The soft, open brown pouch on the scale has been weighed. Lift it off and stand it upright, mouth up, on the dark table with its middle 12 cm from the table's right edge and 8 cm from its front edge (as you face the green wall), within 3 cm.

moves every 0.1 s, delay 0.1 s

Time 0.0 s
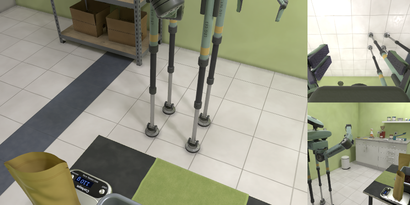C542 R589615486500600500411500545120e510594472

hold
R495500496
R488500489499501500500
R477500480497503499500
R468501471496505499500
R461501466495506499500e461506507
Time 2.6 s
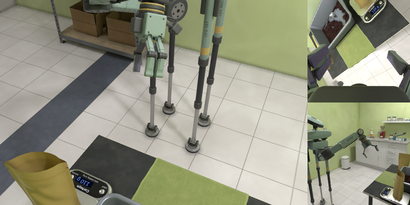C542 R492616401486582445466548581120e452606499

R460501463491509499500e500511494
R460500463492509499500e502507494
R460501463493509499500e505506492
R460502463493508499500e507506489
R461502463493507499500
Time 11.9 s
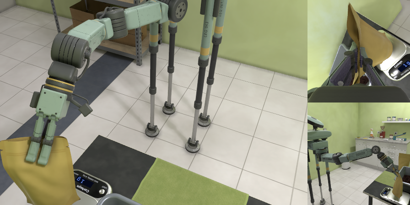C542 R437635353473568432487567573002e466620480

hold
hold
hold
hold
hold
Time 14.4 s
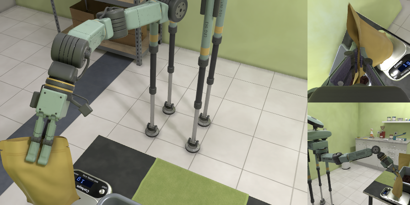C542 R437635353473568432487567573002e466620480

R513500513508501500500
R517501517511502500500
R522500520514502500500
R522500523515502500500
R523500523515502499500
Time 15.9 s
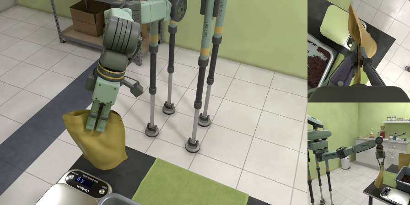C542 R465639381469594488496512599002e480611474

R513519513508501499500
R509518510505501499500
R507517507
R504514504
R502510502
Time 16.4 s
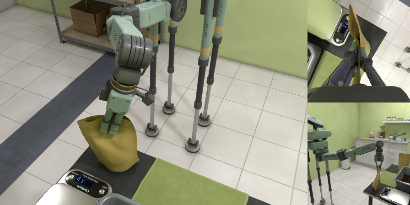C542 R471649387469595499498501600002e477615474

R501505501
hold
hold
hold
hold
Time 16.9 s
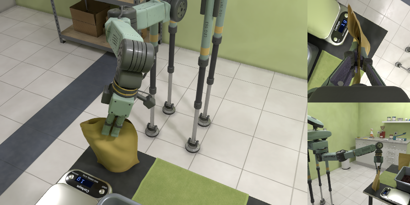C542 R472651388469595499498500600002e476617474

hold
hold
hold
hold
hold
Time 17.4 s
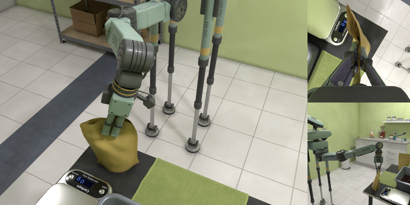C542 R472651388469595499498500600002e476617474

hold
hold
hold
hold
hold
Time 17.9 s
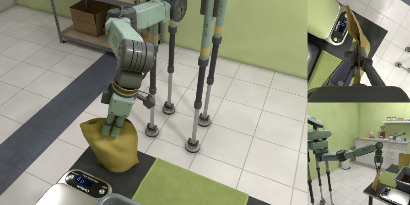C542 R472651388469595499498500600002e476617474

hold
hold
hold
hold
hold
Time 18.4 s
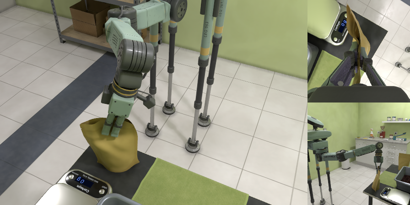C542 R472651388469595499498500600002e476617474

hold
hold
hold
hold
hold
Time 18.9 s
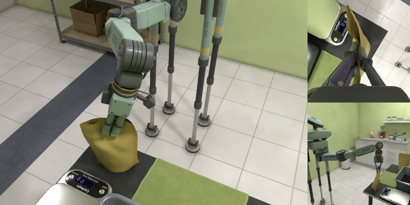C542 R472651388469595499498500600002e476617474

hold
hold
hold
hold
hold
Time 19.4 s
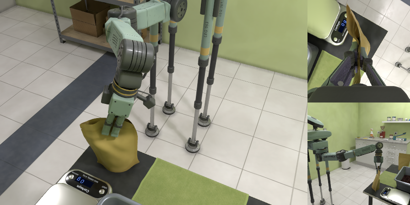C542 R472651388469595499498500600002e476617474

hold
hold
hold
hold
hold
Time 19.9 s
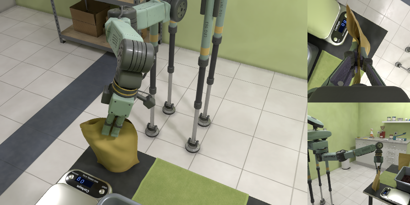C542 R472651388469595499498500600002e476617474

hold
hold
hold
hold
hold
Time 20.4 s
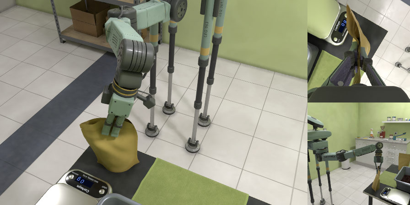C542 R472651388469595499498500600002e476617474

hold
hold
hold
hold
hold
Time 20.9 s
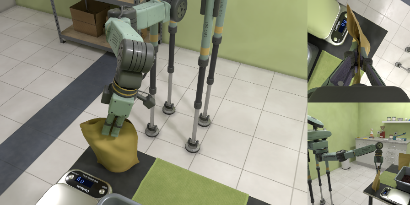C542 R472651388469595499498500600002e476617474

hold
hold
hold
hold
hold
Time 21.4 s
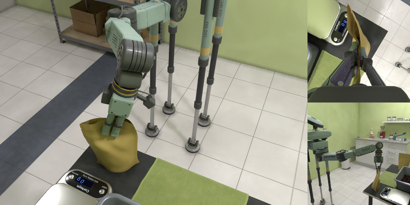C542 R472651388469595499498500600002e476617474

hold
R500500500500500500540
R500500500500500500540
R500499500500500500540
R500498500500500500540
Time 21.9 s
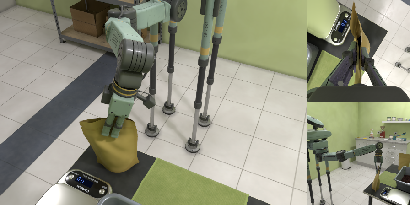C542 R472651388469595499498500600011e476617474

R500498499500500500540
R500498499500500500540
R500497500500500500540
R501495501500500500540
R501490500500500500540
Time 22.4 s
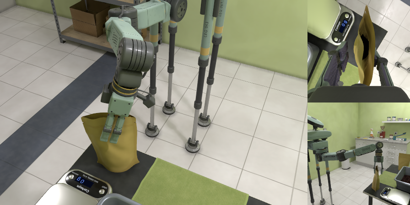C542 R471650388469595499498500600054e476616474

R500483500500500500540
R500473500498500500539
R500463500496500500500
R500459504493500501500
R500458508491500501500
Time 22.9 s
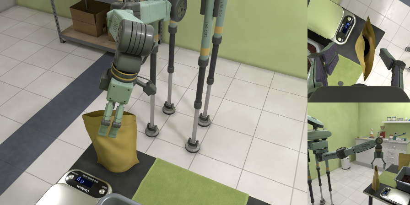C542 R472638388469595496498503600098e479610474

R499462515492500500500
R501470519493500500500
R501480518495500500500
R500488514
R500494508
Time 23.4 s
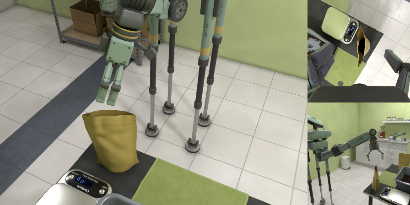C542 R472620395468593483497517598110e469602484

R500499502500501500500
hold
hold
hold
hold
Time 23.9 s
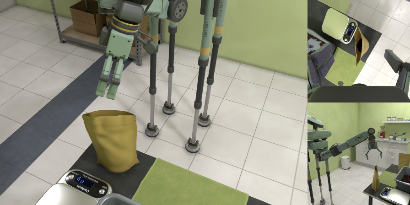C542 R472619397468593482498518598110e467601486

hold
hold
hold
hold
hold
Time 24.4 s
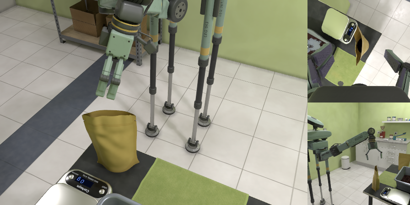C542 R472619397468593483498518598110e468601485

done
